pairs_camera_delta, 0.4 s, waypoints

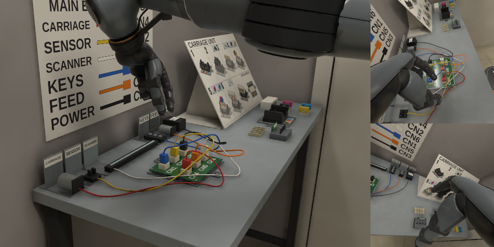R 273 -216 914, -3 95 31, -65 -25 72, 96, tips 17 -13 122, 29 106 123, 6 107 125, -18 107 121. L -43 -34 739, 28 96 6, -13 10 -99, 17, tips 16 -23 123, 26 -70 124, 6 -44 75, -13 -40 67. Base. Camera 378, 3 -95 -31

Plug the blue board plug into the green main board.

done
